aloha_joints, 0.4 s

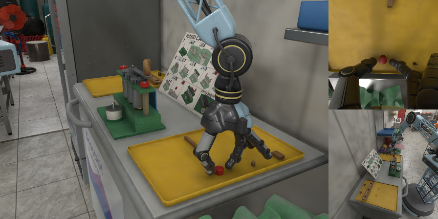R joints 57 55 -2 90 4 36 -41, 437 -626 891, -1 1 -100, 94 -35 -1, 33, tips 0 -30 176, 30 123 159, 0 27 178, -30 125 157. Torso joints 630. Base. Camera -67 -924 1286, 65 65 -39, 70 -71 0
[1.000, 0.961, -0.043, 1.570, 0.063, 0.625, -0.715, 0.22, 0.000, -0.030, 0.176, 0.030, 0.123, 0.159, 0.000, 0.027, 0.178, -0.030, 0.125, 0.157, 0.630, 0.000, 0.000, 0.000]

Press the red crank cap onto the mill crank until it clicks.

[1.000, 0.970, -0.042, 1.568, 0.064, 0.616, -0.715, 0.20, 0.000, -0.026, 0.176, 0.030, 0.125, 0.157, 0.000, 0.025, 0.178, -0.030, 0.125, 0.157, 0.630, 0.000, 0.000, 0.000]
